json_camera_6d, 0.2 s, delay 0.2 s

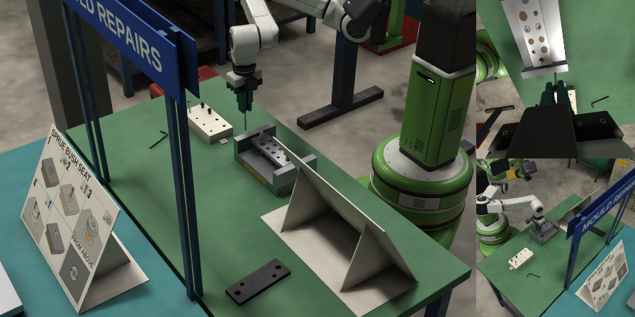R 21 -154 1921, 3 79 61, -83 36 -43, 10. Base. Camera 2103, -3 -79 -61
{"arm": {"position": [0.021, -0.154, 1.921], "rotation": [0.557, 0.499, -0.664, -0.830, 0.360, -0.426], "gripper": 0.010}, "base": [0.000, 0.000, 0.000]}

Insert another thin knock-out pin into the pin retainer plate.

{"arm": {"position": [0.086, -0.117, 1.862], "rotation": [0.558, 0.495, -0.666, -0.830, 0.361, -0.426], "gripper": 0.000}, "base": [0.000, 0.000, 0.000]}
